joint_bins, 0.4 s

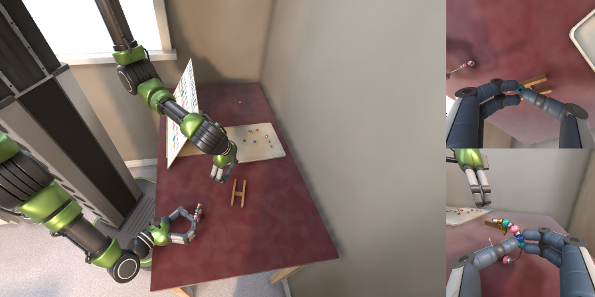R joints 14 3 39 86 -86 -55, 472 -95 58, 80 60 1, 59 -79 16, 5, tips 0 -12 128, 12 11 130, -12 10 130. L joints -24 5 85 -34 -85 -82, 509 80 83, 10 -16 -98, 35 93 -11, 2, tips 0 10 129, 12 -11 132, -12 -7 130. Torso joints 755. Base. Camera 625 -303 732, -20 61 -77, 94 35 2

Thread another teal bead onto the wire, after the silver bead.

128 128 128 128 128 128 0 128 128 128 128 128 128 128 128 128 107 114 134 137 181 85 0 128 128 128 128 128 128 128 128 128 128 128 128 128
